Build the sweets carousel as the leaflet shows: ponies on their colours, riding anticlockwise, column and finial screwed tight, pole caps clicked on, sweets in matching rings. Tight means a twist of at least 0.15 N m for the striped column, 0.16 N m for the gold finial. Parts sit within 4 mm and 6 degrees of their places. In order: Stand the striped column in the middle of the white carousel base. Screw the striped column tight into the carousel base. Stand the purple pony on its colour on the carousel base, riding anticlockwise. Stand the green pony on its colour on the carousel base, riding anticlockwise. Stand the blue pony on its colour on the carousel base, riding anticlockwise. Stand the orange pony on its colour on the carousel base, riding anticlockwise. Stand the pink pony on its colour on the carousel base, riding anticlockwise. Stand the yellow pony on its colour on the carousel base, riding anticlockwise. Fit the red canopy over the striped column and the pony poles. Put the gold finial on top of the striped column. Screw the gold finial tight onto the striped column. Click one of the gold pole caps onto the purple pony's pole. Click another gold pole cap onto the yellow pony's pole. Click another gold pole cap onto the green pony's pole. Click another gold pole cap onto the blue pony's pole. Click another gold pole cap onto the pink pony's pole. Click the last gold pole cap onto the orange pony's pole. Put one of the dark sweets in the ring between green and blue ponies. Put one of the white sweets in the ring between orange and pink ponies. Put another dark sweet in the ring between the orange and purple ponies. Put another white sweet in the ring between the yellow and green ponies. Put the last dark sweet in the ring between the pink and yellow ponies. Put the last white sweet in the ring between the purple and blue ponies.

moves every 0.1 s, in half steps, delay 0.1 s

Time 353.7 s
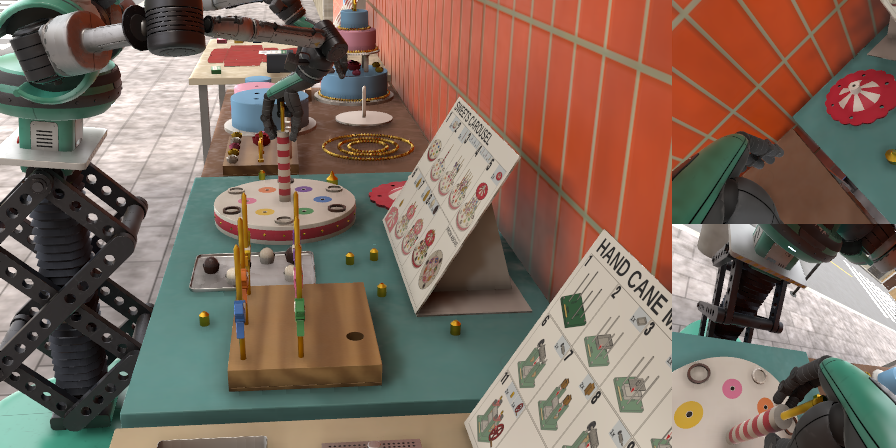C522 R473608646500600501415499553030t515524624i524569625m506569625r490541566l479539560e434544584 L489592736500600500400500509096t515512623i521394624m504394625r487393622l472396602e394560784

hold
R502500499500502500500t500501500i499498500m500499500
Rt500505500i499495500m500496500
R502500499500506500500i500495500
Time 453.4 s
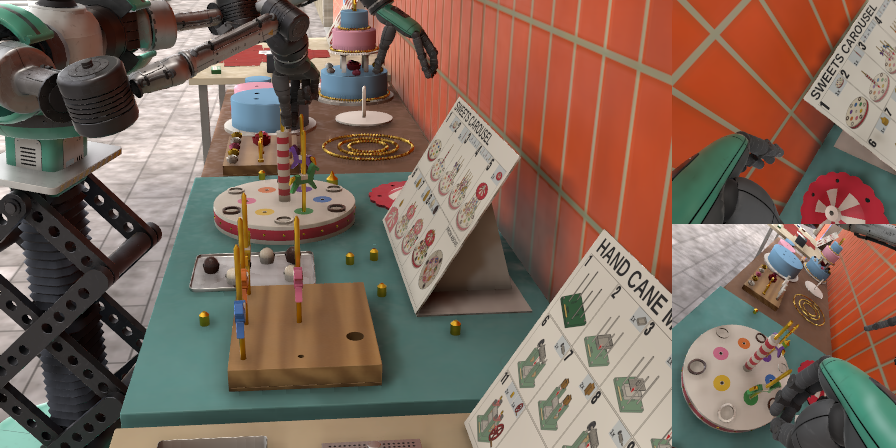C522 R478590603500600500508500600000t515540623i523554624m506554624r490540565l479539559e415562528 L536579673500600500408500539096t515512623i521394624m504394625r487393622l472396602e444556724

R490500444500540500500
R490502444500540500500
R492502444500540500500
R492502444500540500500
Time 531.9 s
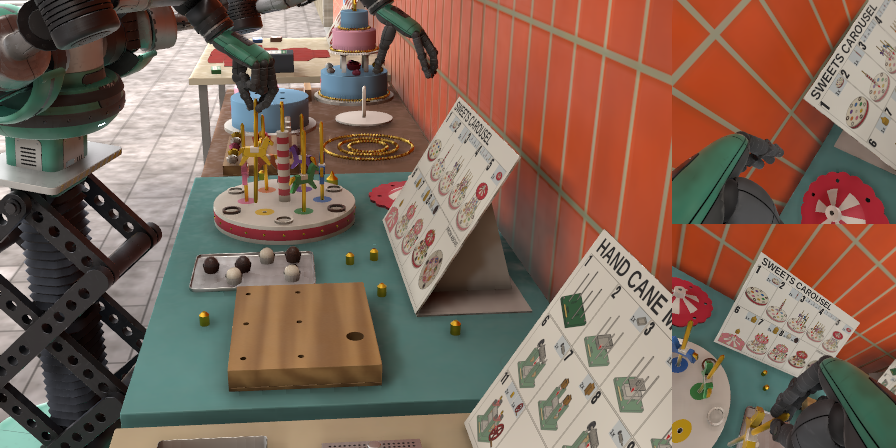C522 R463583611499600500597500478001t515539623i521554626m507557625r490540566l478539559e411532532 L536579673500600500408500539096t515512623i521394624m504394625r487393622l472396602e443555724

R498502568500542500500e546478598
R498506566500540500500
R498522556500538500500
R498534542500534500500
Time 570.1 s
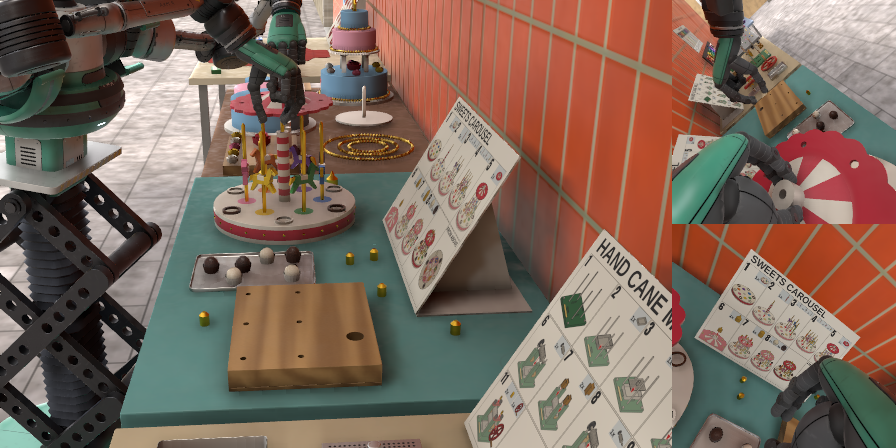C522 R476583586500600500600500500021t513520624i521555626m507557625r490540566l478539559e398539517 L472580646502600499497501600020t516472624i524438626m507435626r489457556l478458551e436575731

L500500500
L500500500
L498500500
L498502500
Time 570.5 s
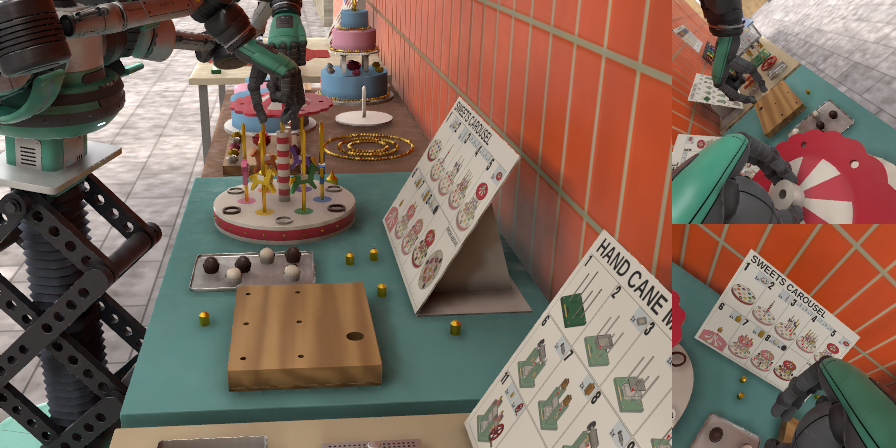C522 R476583586500600500600500500021t513520624i521555626m507557625r490540566l478539559e398539517 L472581646502600499497501600020t516472624i524438626m507435626r489457556l478458551e436575731

hold
L500500500
L500502500
hold
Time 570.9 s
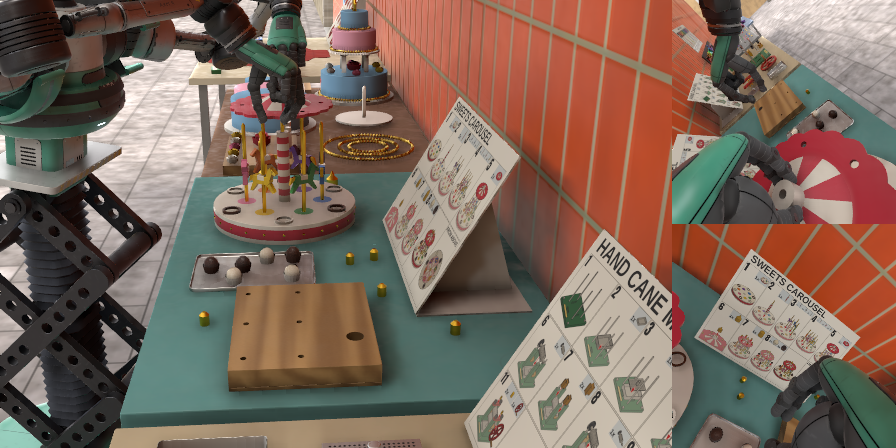C522 R476583586500600500600500500021t513520624i521555626m507557625r490540566l478539559e398539517 L472581646502600499497501600020t516472624i524438626m507435626r489457556l478458551e436575732

L498502500
hold
L500500500
L500500500
L500502498
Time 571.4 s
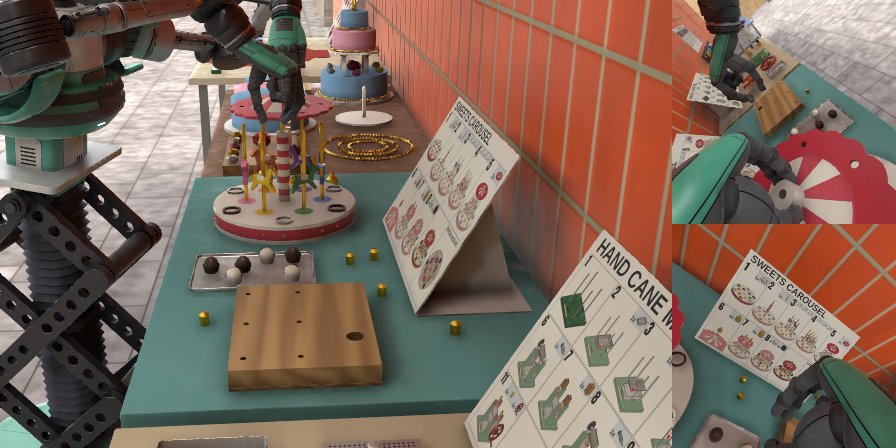C522 R476583586500600500600500500021t513520624i521555626m507557625r490540566l478539559e398539517 L472582646502600499497501600020t516472624i524438626m507435626r489457556l478458551e435576732

L498502500
L498502500
hold
L500500500
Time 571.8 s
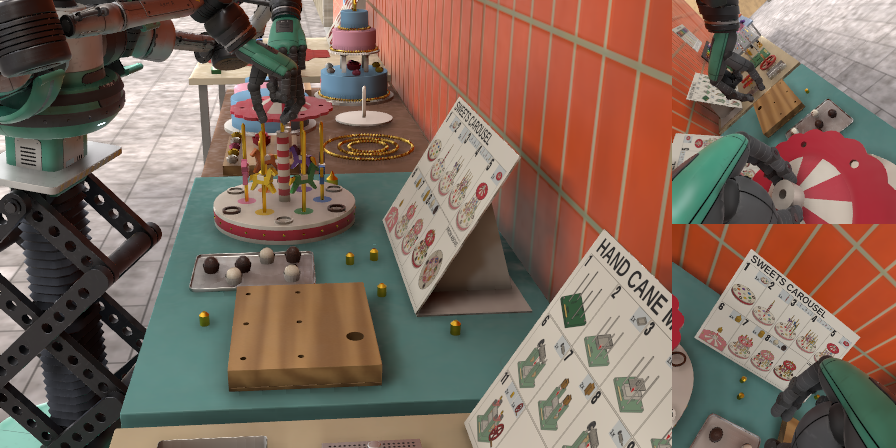C522 R476583586500600500600500500021t513520624i521555626m507557625r490540566l478539559e398539517 L472583646502600499497501600020t516472624i524438626m507435626r489457556l478458551e435576732

L500502500
hold
L500502500
hold
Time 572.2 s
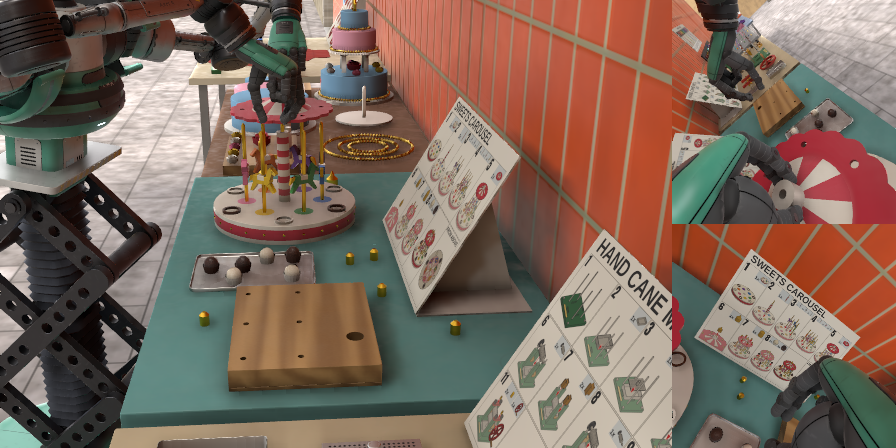C522 R476583586500600500600500500021t513520624i521555626m507557625r490540566l478539559e398539517 L472583646502600499497501600020t516472624i524438626m507435626r489457556l478458551e435576732

L500500500
L498500500
L498502500
hold
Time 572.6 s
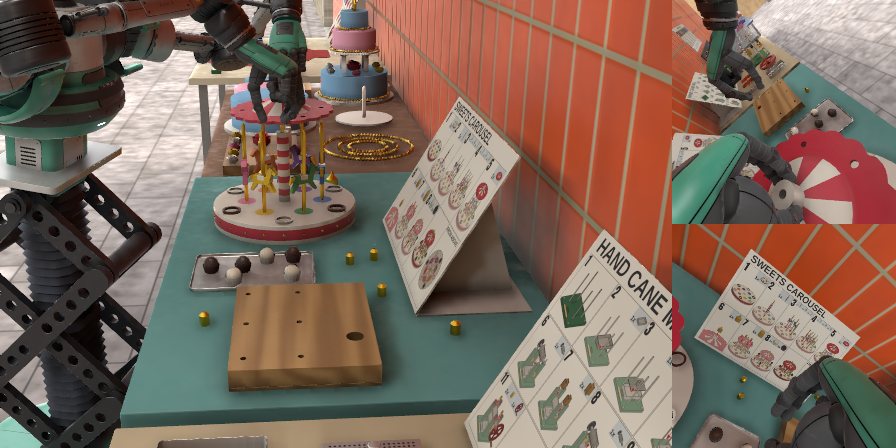C522 R476583586500600500600500500021t513520624i521555626m507557625r490540566l478539559e398539517 L472584646502600499497501600020t516472624i524438626m507435626r489457556l478458551e435576732

L500500500
L500502500
hold
hold
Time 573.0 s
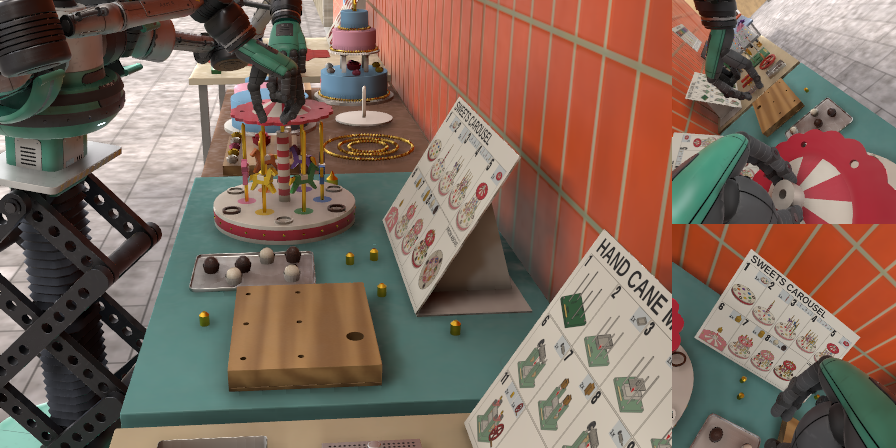C522 R476583586500600500600500500021t513520624i521555626m507557625r490540566l478539559e398539517 L472584646502600499497501600020t516472624i524438626m507435626r489457556l478458551e435577732

L498500500
L498502500
L500502500
L500502500
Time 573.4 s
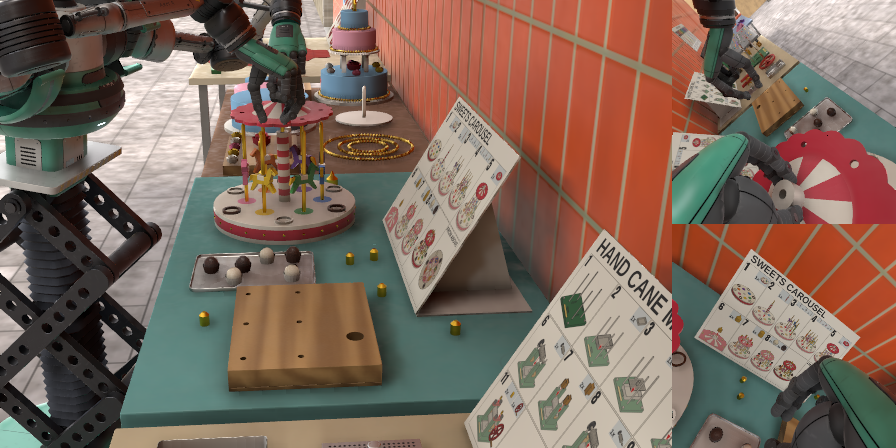C522 R476583586500600500600500500021t513520624i521555626m507557625r490540566l478539559e398539517 L472585646502600499497501600020t516472624i524438626m507435626r489457556l478458551e434577732

hold
L498500500
L500500500
L500502500
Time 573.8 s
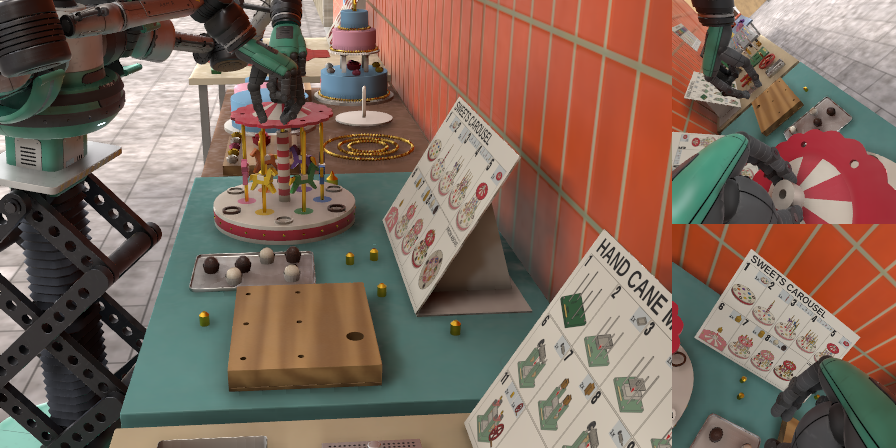C522 R476583586500600500600500500021t513520624i521555626m507557625r490540566l478539559e398539517 L472586646502600499497501600020t516472624i524438626m507435626r489457556l478458551e434577733

hold
L498500500
L498500500
L500502500
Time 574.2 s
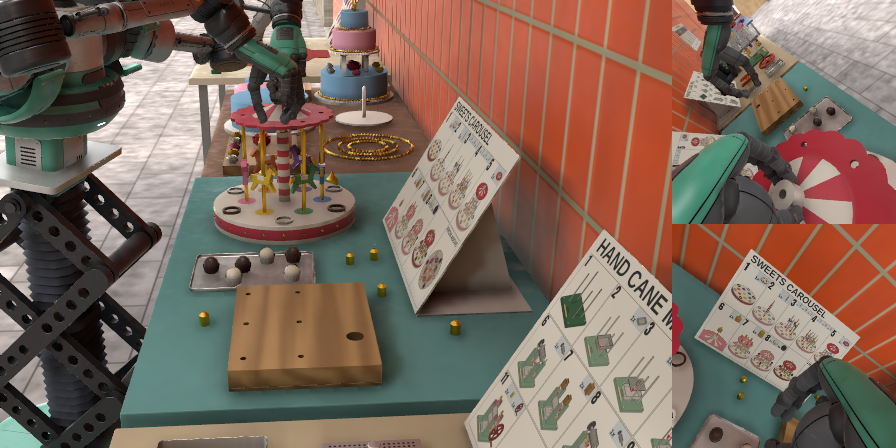C522 R476583586500600500600500500021t513520624i521555626m507557625r490540566l478539559e398539517 L472586646502600499497501600020t516472624i524438626m507435626r489457556l478458551e434577733

L500502500
hold
L498500500
L498500500
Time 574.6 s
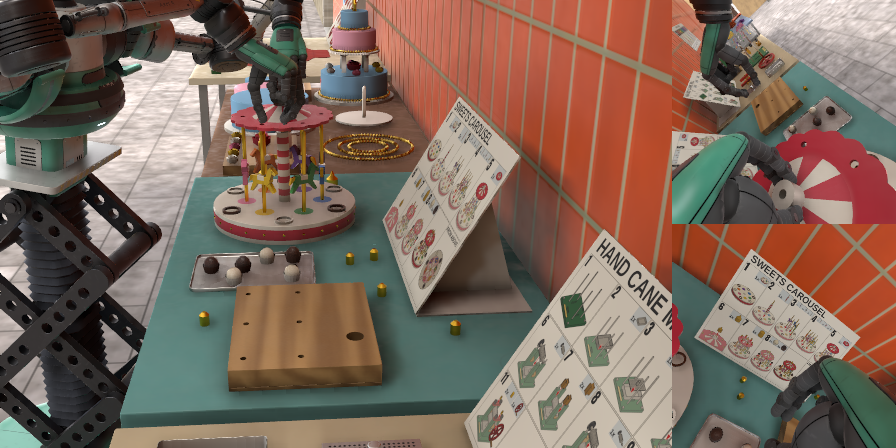C522 R476583586500600500600500500021t513520624i521555626m507557625r490540566l478539559e398539517 L472587646502600499497501600020t516472624i524438626m507435626r489457556l478458551e434577733

L500502500
hold
L500502500
hold
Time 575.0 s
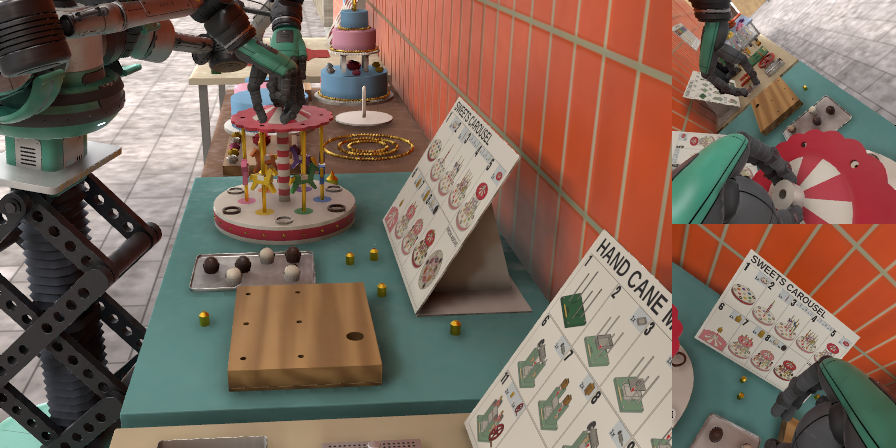C522 R476583586500600500600500500021t513520624i521555626m507557625r490540566l478539559e398539517 L473587646502600499497501600020t516472624i524438626m507435626r489457556l478458551e434578733

L498502500
hold
hold
L500500500
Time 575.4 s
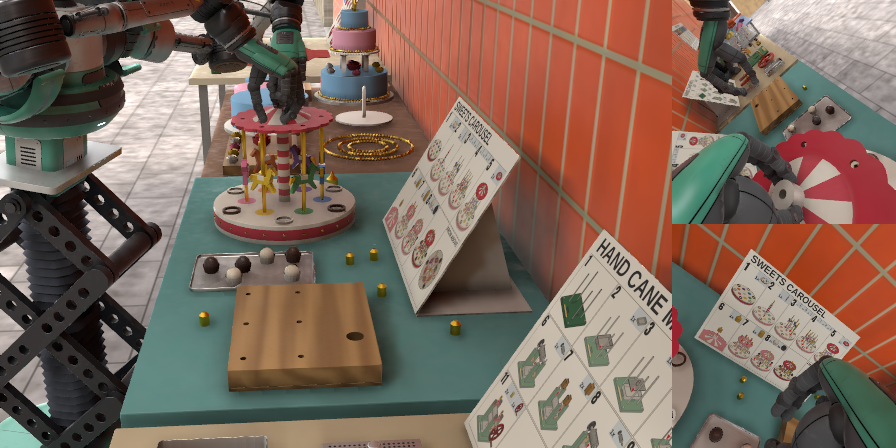C522 R476583586500600500600500500021t513520624i521555626m507557625r490540566l478539559e398539517 L472588646502600499497501600020t516472624i524438626m507435626r489457556l478458551e433578733

L500502500
hold
L498502500
hold
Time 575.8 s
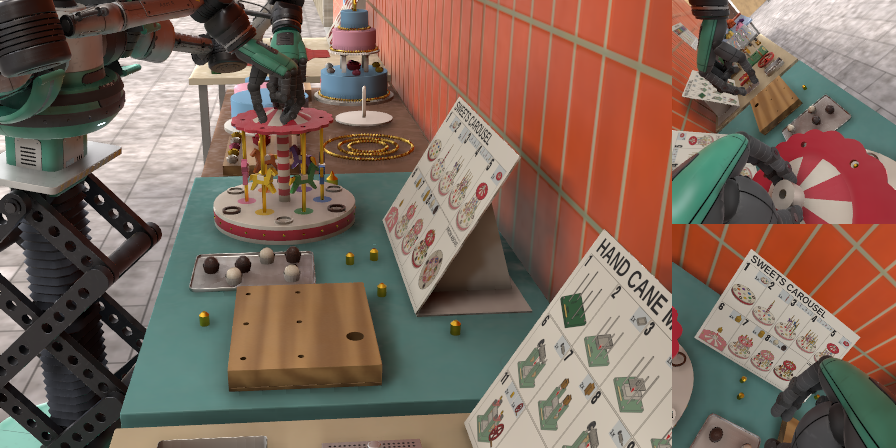C522 R476583586500600500600500500021t513520624i521555626m507557625r490540566l478539559e398539517 L473589646502600499497501600020t516472624i524438626m507435626r489457556l478458551e433578733

L500502500
L500500500
L500502500
hold
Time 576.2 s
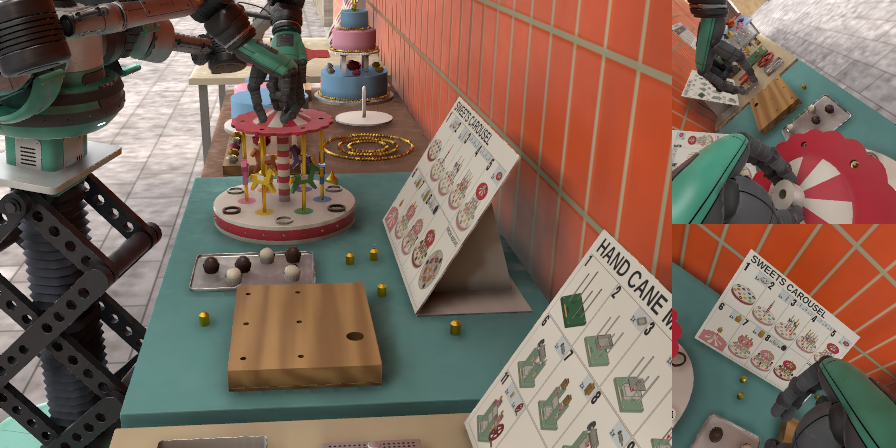C522 R476583586500600500600500500021t513520624i521555626m507557625r490540566l478539559e398539517 L473589646502600499497501600020t516472624i524438626m507435626r489457556l478458551e433578733

L500500500
L498500500
L498502500
hold
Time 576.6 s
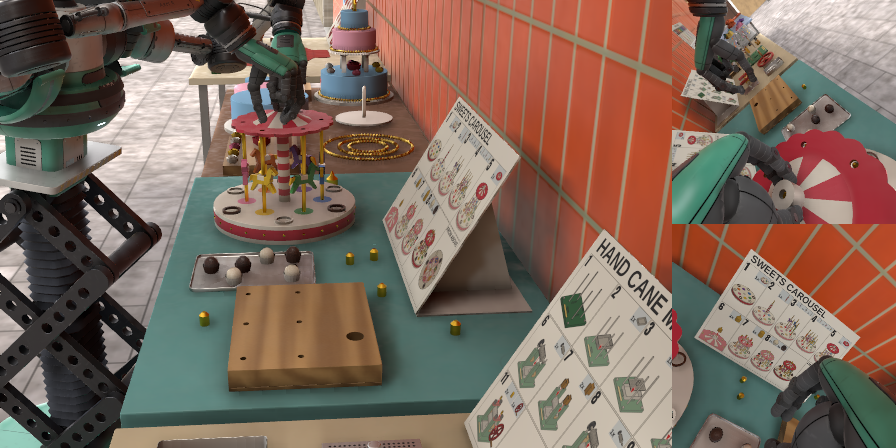C522 R476583586500600500600500500021t513520624i521555626m507557625r490540566l478539559e398539517 L473590646502600499497501600020t516472624i524438626m507435626r489457556l478458551e433578733

L500500500
hold
hold
hold
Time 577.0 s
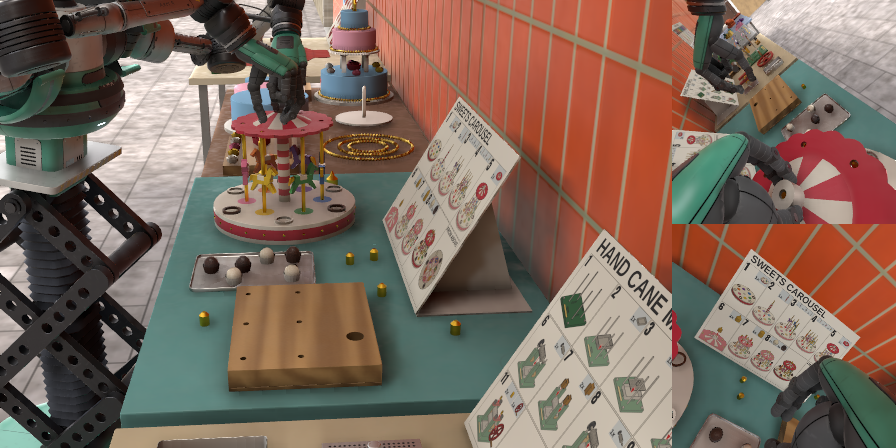C522 R476583586500600500600500500021t513520624i521555626m507557625r490540566l478539559e398539517 L473591646502600499497501600020t516472624i524438626m507435626r489457556l478458551e433579734

L500492500
L500488500
L500484500
L498484500
hold
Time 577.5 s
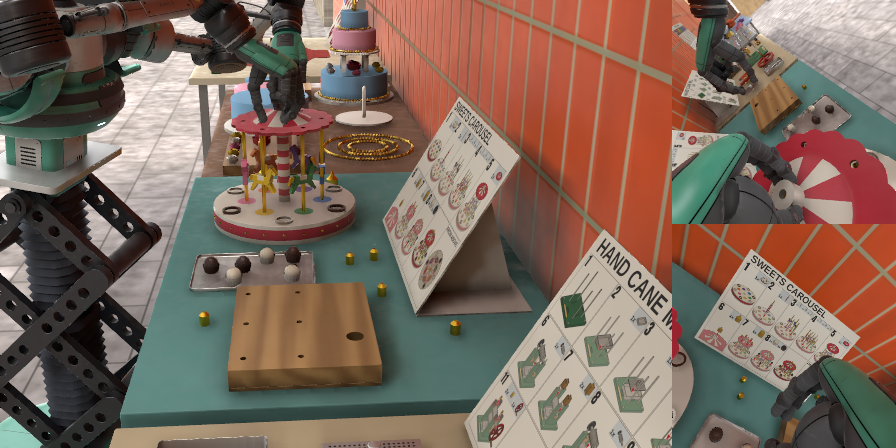C522 R476583586500600500600500500021t513520624i521555626m507557625r490540566l478539559e398539517 L473589646502600499497501600020t516472624i524438626m507435626r489457556l478458551e433578733

hold
hold
L500498500500502502500
L502498502498508502500
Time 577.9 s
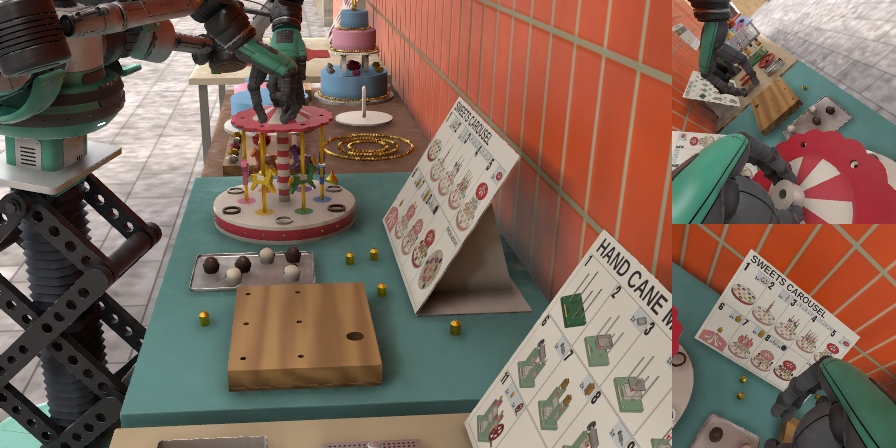C522 R476583586500600500600500500021t513520624i521555626m507557625r490540566l478539559e398539517 L472588646502600499497501600020t516472624i524438626m507435626r489457556l478458551e434578733

L504498502498512502500
L504502502
L502506502t502480494i498509497
L500510502
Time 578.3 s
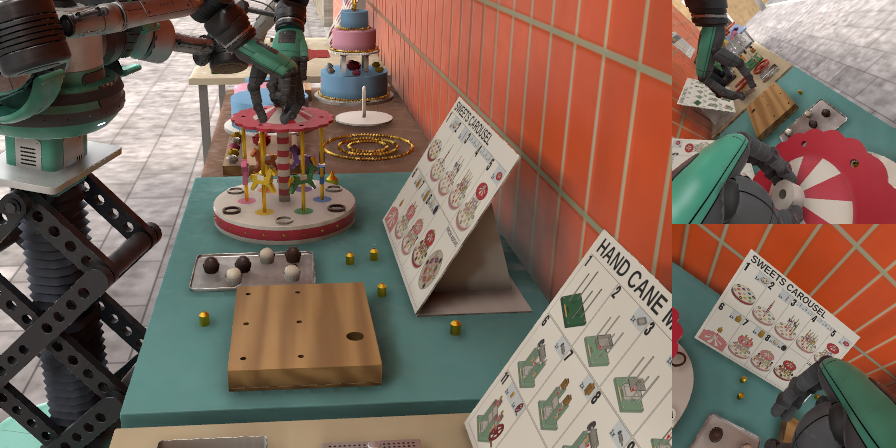C522 R476583586500600500600500500021t513520624i521555626m507557625r490540566l478539559e398539517 L473588646500600498502502600020t516472624i524438626m507435626r489457556l478458551e434578732

L500510500
L500510500
L500510500t501479493m498513494
L500498500
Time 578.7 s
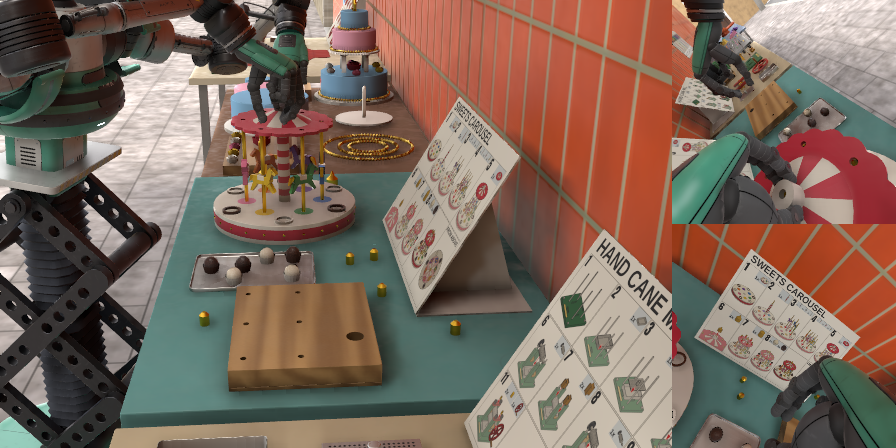C522 R475583586500600500600500500021t513520624i521555626m507557625r490540566l478539559e398539517 L473590646500600498503502600020t516472624i524437626m507435626r489457556l478458551e434579732

hold
hold
hold
hold
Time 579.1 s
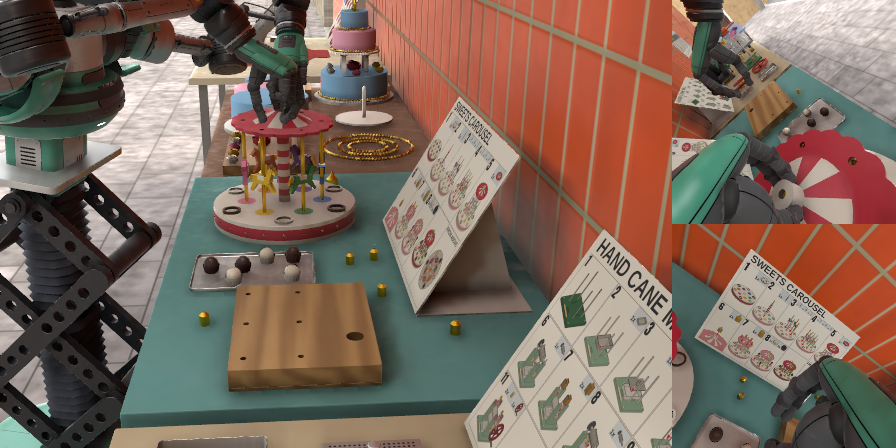C522 R475583586500600500600500500021t513520624i521555626m507557625r490540566l478539559e398539517 L473590646500600498503502600020t516471624i523437626m506436625r489457556l478458551e434579732

hold
Lt501478493i499511497m500514494
L502496502t501476491i498512496m500515493
L502492502
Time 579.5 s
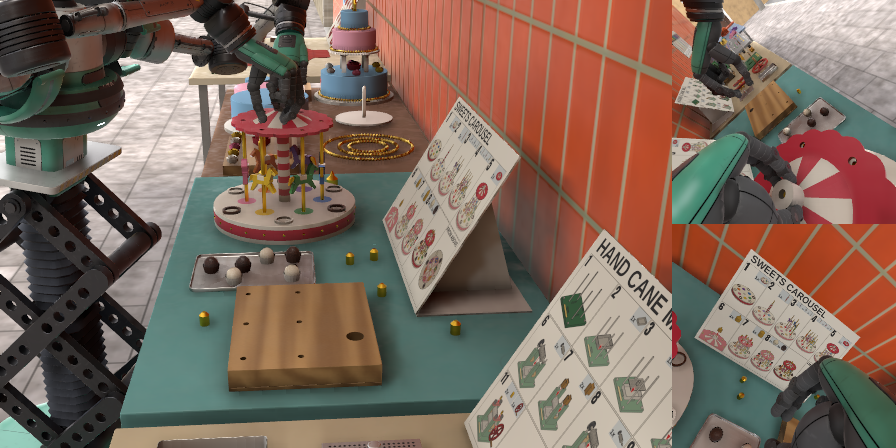C522 R475583586500600500600500500021t513520624i521555626m507557625r490540566l478539559e398539517 L473590646500600498503502600020t516471624i524437626m506436625r489457556l478458551e434579732

L500490500t501476492
L500488500t500477492
L500490500
hold
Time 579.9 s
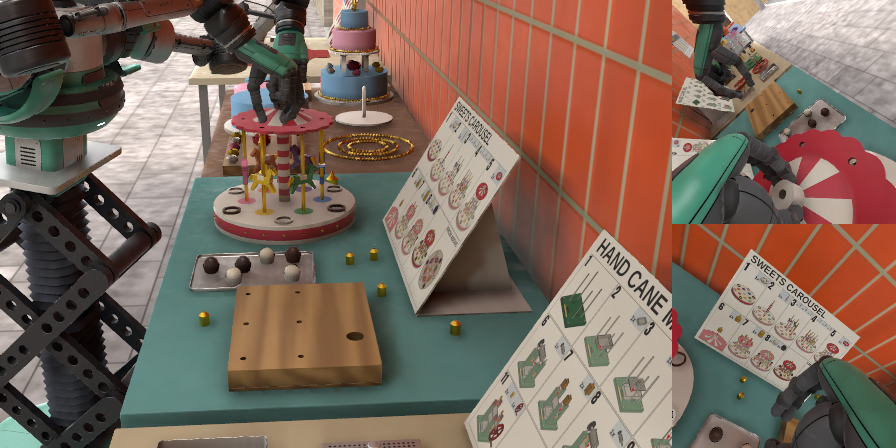C522 R475583586500600500600500500021t513520624i521555626m507557625r490540566l478539559e398539517 L473589646500600498503502600020t516472624i523438626m506436625r489457556l478458551e434579732

L500496500i499511496m499514494
hold
hold
hold
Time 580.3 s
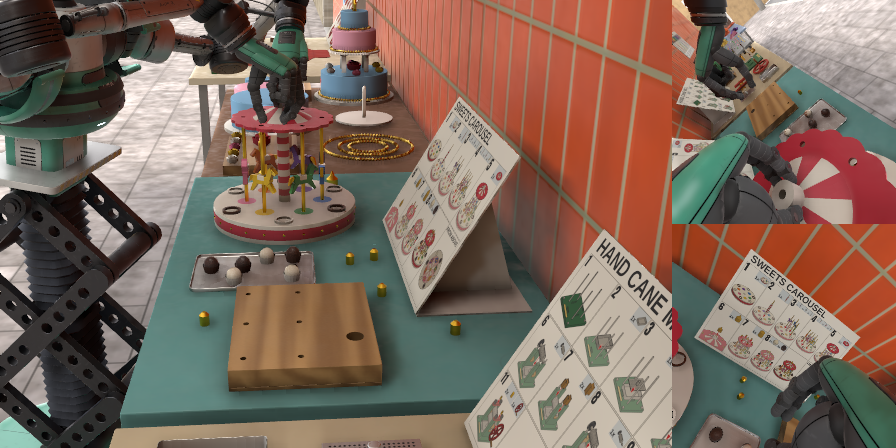C522 R475583586500600500600500500021t513520624i521555626m507557625r490540566l478539559e398539517 L473588646500600498503502600020t516472624i524438626m506436625r489457556l478458551e434579732

L502498502500500498500
L502498502498500496500
L502502502
L502506500
L502510500
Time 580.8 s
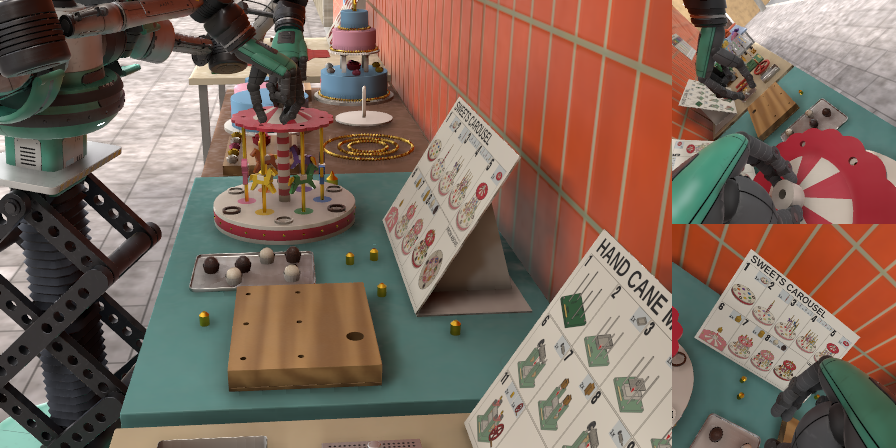C522 R475583586500600500600500500021t513520624i521555626m507557625r490540566l478539559e398539517 L473588646502600497503503600020t516472624i525438625m506436625r489457556l478458551e434579733

L502496500
hold
hold
hold
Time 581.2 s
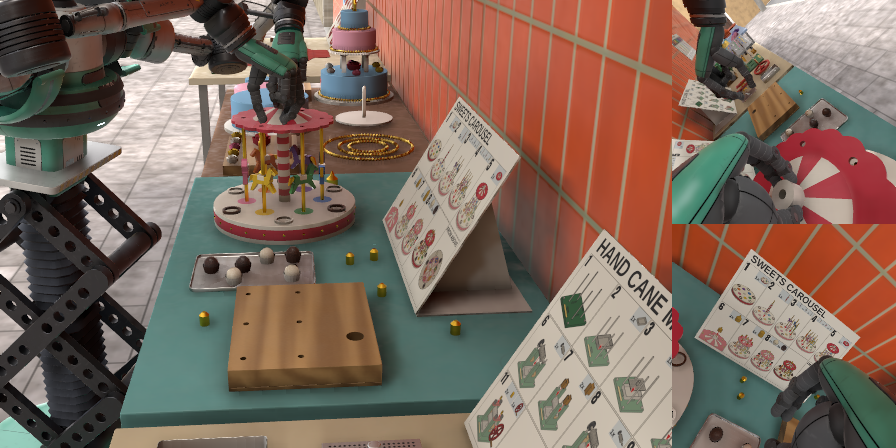C522 R475583586500600500600500500021t513520624i521555626m507557625r490540566l478539559e398539517 L473588646502600497503503600020t516472624i525438625m506436625r489457556l478458551e434579733

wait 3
L502496502
L502494502
hold
L502494500t499476492
hold
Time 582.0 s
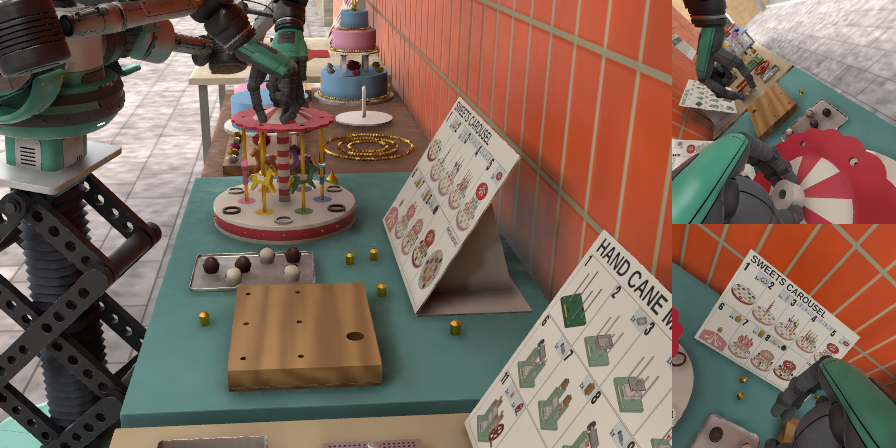C522 R475583586500600500600500500021t513520624i521555626m507557625r490540566l478539559e398539517 L473588646502600497503503600020t516472624i525438625m506436625r489457556l478458551e434579733

hold
hold
L502496500502498498500
L502496502502496496500
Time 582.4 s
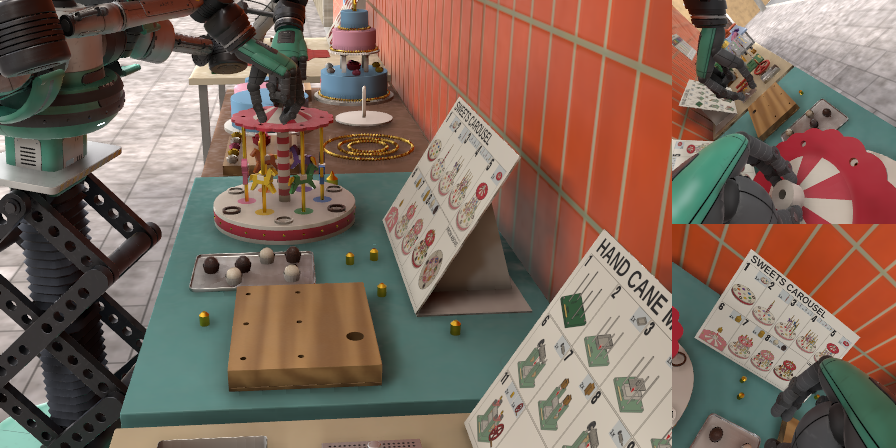C522 R475583586500600500600500500021t513520624i521555626m507557625r490540566l478539559e398539517 L473588646502600497503503600020t515472624i525438625m506436625r489457556l478458551e434579732

L502498502502496494500
L502504502
L502508502500498498500
L500498500500500500500t499477492i497511496
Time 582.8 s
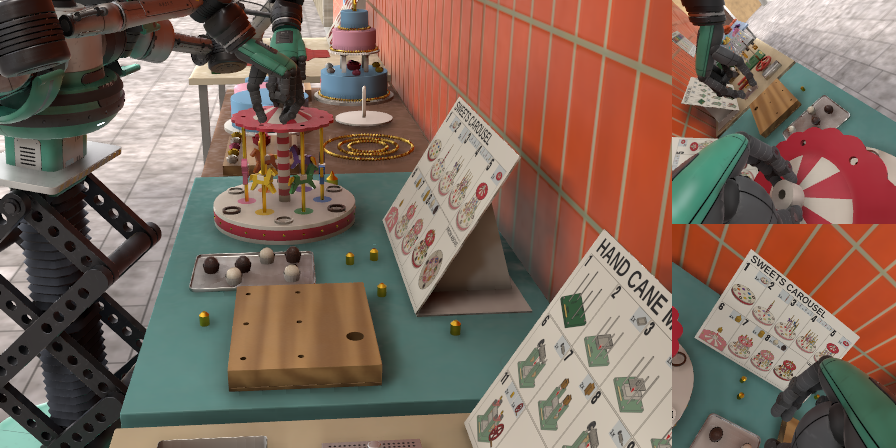C522 R475583586500600500600500500021t513520624i521555626m507557625r490540566l478539559e398539517 L473588646505600498501502600020t515471624i525438625m506436625r489457556l478458551e433578733

L502494500
hold
hold
hold
L504498502
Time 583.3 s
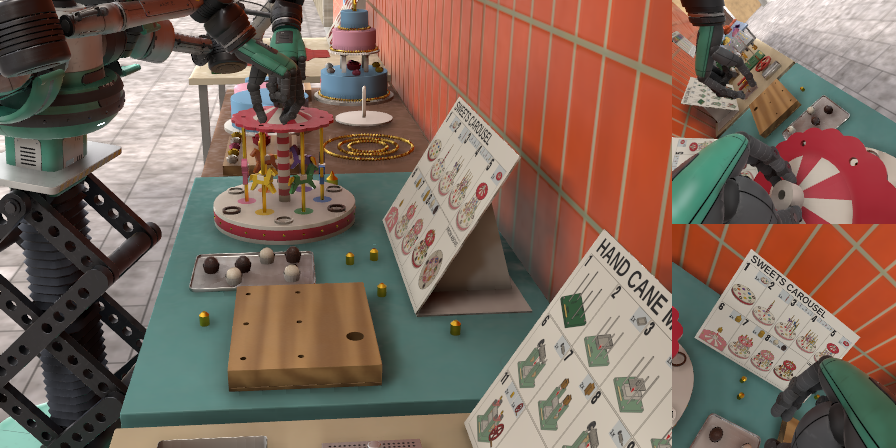C522 R475583586500600500600500500021t513520624i521555626m507557625r490540566l478539559e398539517 L473588646504600498501502600020t515472624i523438625m506436625r489457556l478458551e433578733

Lt501475491m500515493
L504498502500498500500
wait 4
L502496502
L502496502500498500500
L500498500500498502500
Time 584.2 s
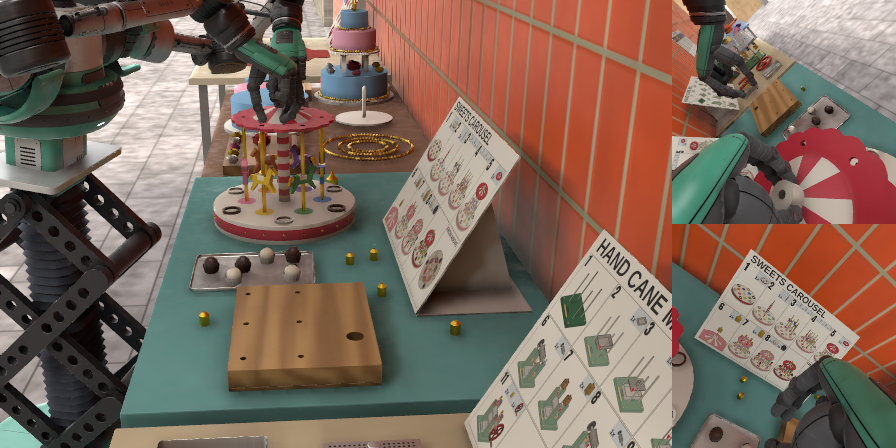C522 R475583586500600500600500500021t513520624i521555626m507557625r490540566l478539559e398539517 L473588646504600498500502600020t515471624i524438625m506436625r489457556l478458551e433578733

L500498500500498502500
hold
hold
L498498500
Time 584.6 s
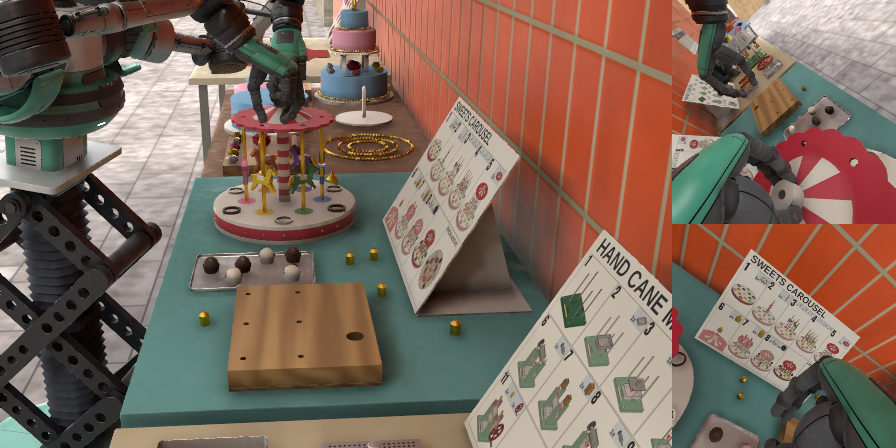C522 R475583586500600500600500500021t513520624i521555626m507557625r490540566l478539559e398539517 L473588646503600498499502600020t515471624i524438625m506436625r489457556l478458551e433578733

L496498500
hold
hold
hold
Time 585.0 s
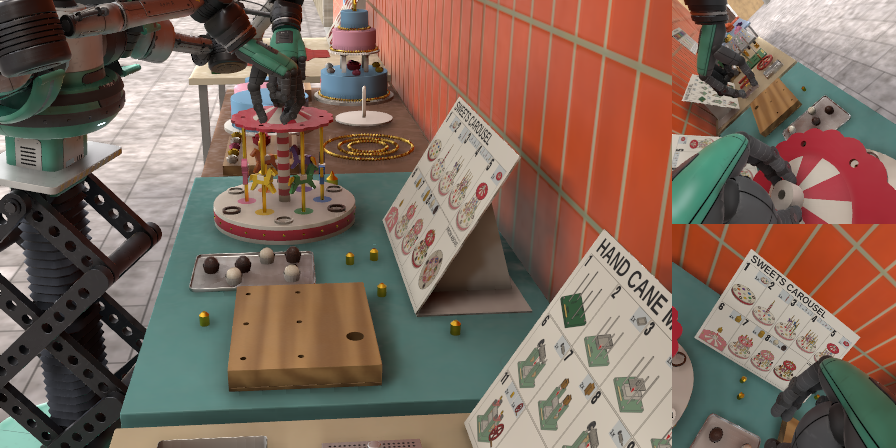C522 R476583586500600500600500500021t513520624i521555626m507557625r490540566l478539559e398539517 L473588646503600498499502600020t515471624i523438625m506436625r489457556l478458551e433578733

hold
L498500500
L500504500
L500508500
L500510500
L498510500
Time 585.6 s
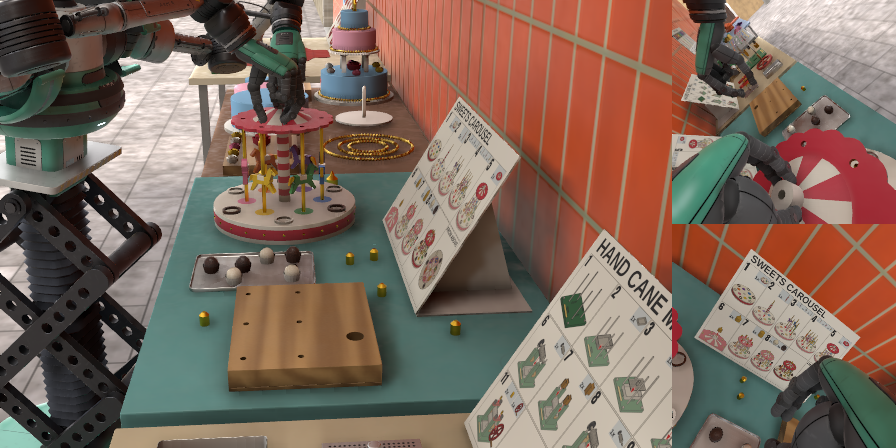C522 R476583586500600500600500500021t513520624i521555626m507557625r490540566l478539559e398539517 L473589646503600498499502600020t515471624i523438625m506436625r489457556l478458551e433579733

L498510500
L498512500
L500498500t502475491m499516492
L500496502
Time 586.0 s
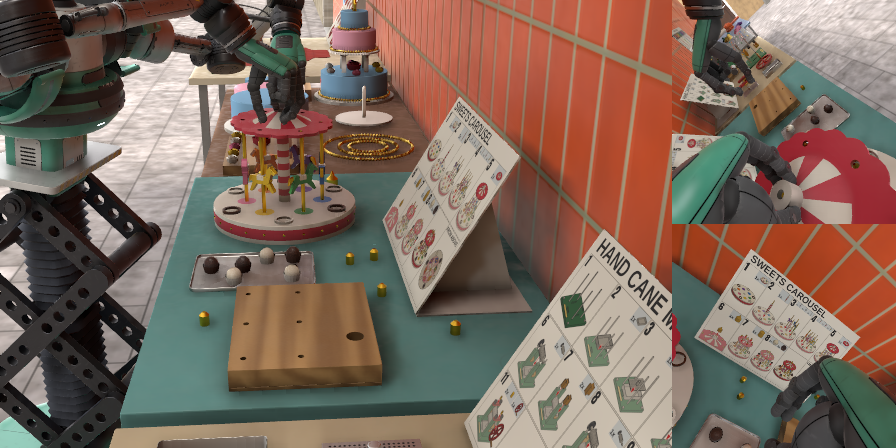C522 R475583586500600500600500500021t513520624i521555626m507557625r490540566l478539559e398539517 L472590646503600498499502600020t514471624i523438625m506435625r489457556l478458551e432579734

Lt503475491
hold
hold
hold
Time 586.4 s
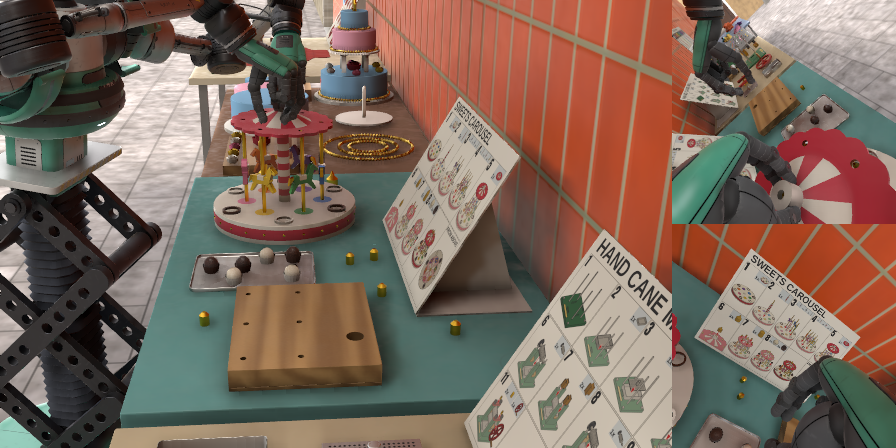C522 R476584586500600500600500500021t513520624i521555626m507557625r490540566l478539559e398539517 L473590646503600498499502600020t514471624i523438625m506435625r489457556l478458551e433579734

L500498500500492500500t504473490i498512496m500517492
L498496500500488500500
L498496500500490500500t504472490
Lt503473490
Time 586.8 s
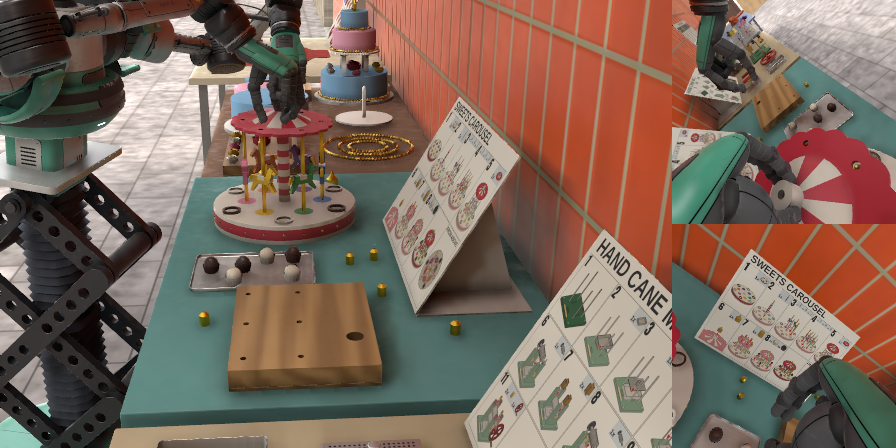C522 R476583586500600500600500500021t513520624i521555626m507557625r490540566l478539559e398539517 L472590646503600499494501600020t514471624i523438625m508435625r489457556l478458551e432579734

hold
Lt504474491m498516493
hold
L500500500500498500500t504475492i498511497
L500502500500494500500
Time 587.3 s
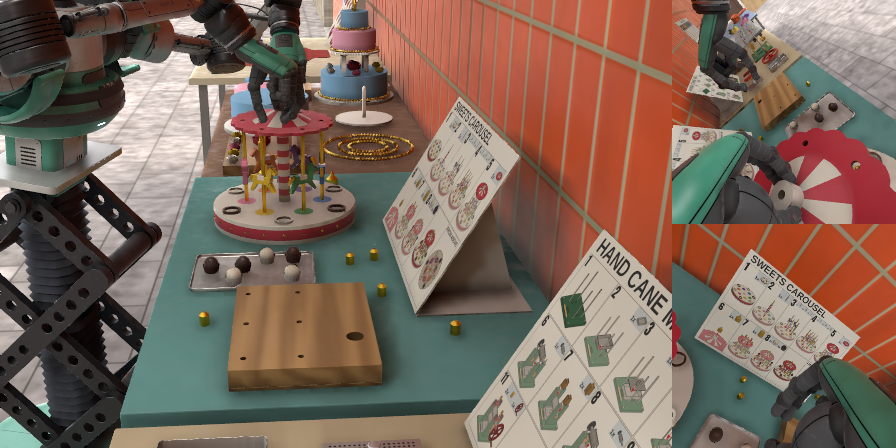C522 R476583586500600500600500500021t513520624i521555626m507557625r490540566l478539559e398539517 L472590646503600499493501600020t515472624i523438625m507435625r489457556l478458551e432579734

L498504500500492500500m499515493
L498502500t502476492i498510497
Lt502477493m499514494
Lt503478493i498509497m499513494
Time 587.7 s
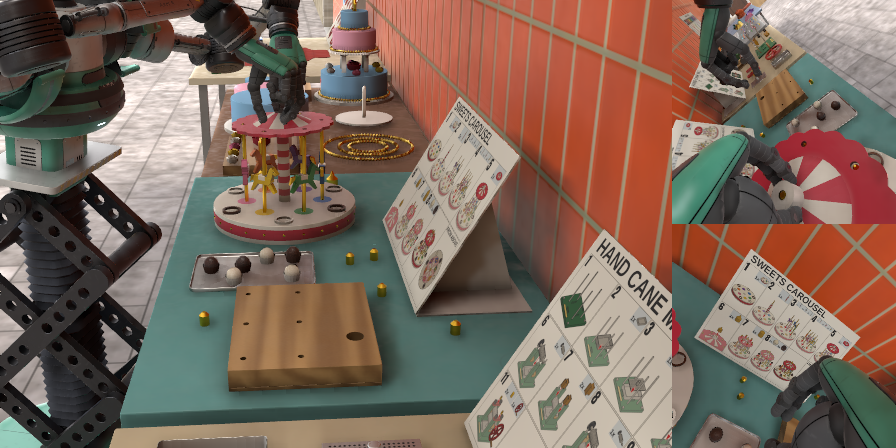C522 R476583586500600500600500500021t513520624i521555626m507557625r490540566l478539559e398539517 L472591646503600499489501599020t515472625i523438626m507436625r489457556l478458551e431579735

Lt503479493i499508497
Lt503480494
L500500500m500512495
L500504500500502500500t503477492i498509497m500513494
L500508500t503476492m499514494
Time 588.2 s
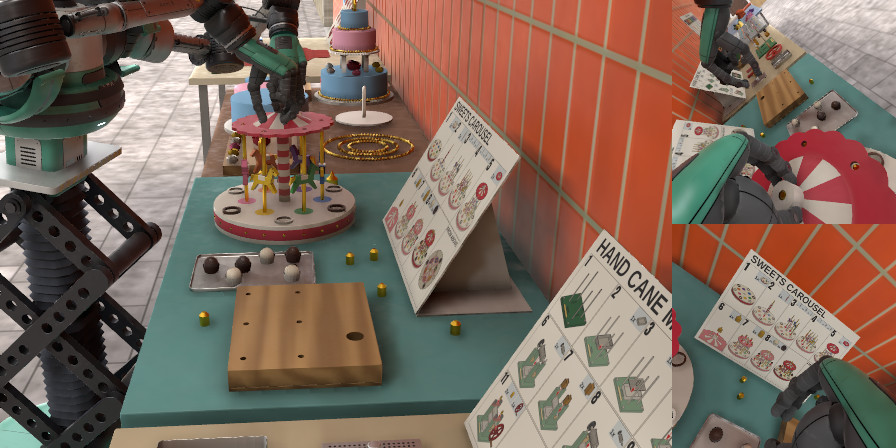C522 R476583586500600500600500500021t513520624i521555626m507557625r490540566l478539559e398539517 L472591646503600499489501599020t515472625i524438625m507436625r489457556l478458551e431579735

L500508500500502500500
L498508500500502500500t503475491i498510497
L498510500
L498510500
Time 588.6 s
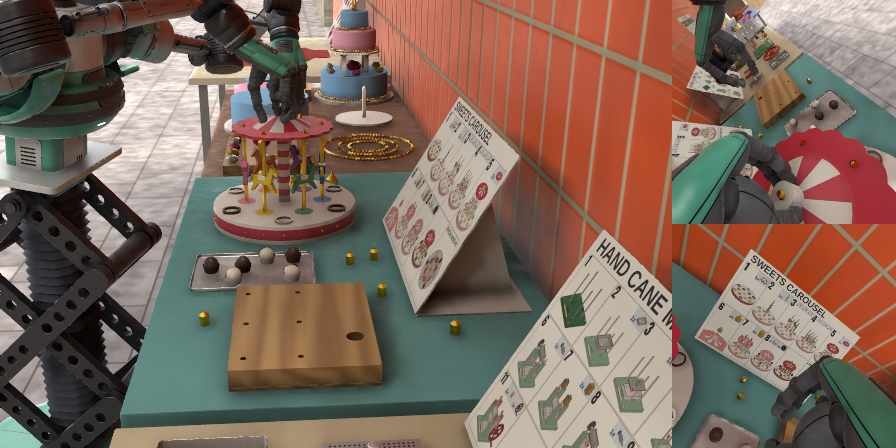C522 R476583586500600500600500500021t513520624i521555626m507557625r490540566l478539559e398539517 L472593646503600499491502600020t515472624i523438625m506436625r489457556l478458551e431579735

L500510500
L500508500
L500510500
L500498500
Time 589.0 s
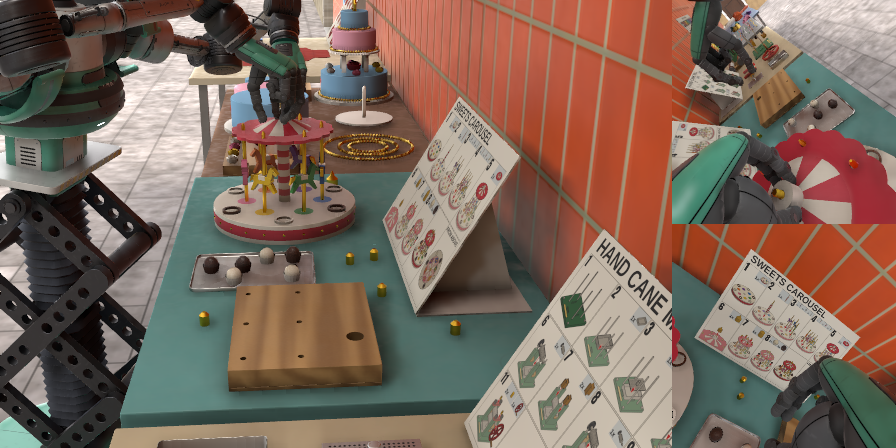C522 R475583586500600500600500500021t513520624i521555626m507557625r490540566l478539559e398539517 L472594646503600499491502600020t515472624i523438626m506436625r489457556l478458551e430580735

hold
L500498500
hold
hold
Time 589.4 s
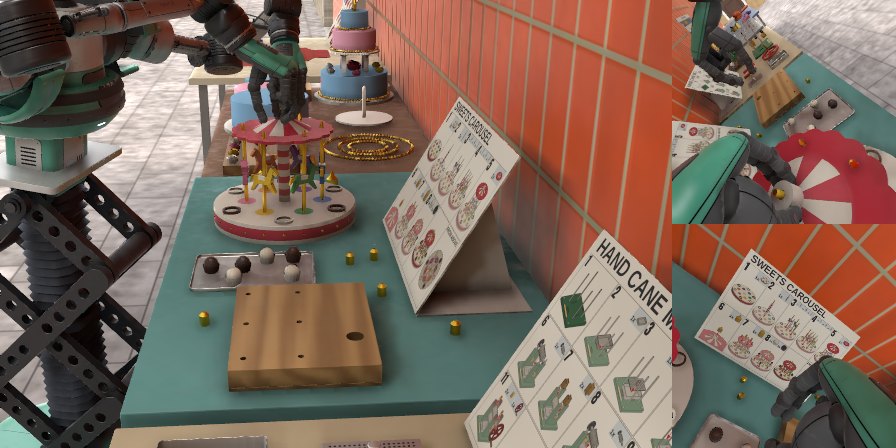C522 R476584586500600500600500500021t513520624i521555626m507557625r490540566l478539559e398539517 L472594646503600499491502600020t515472624i523438626m506436625r489457556l478458551e431580735

hold
R510510484 Lt502487497i499505499m500508497
R524522464 Lt500499500i500501500m500501500
R540538440 L500498500t500501500i500499500m500499500
R548546426 L500494500t500501500i500498500m500499500
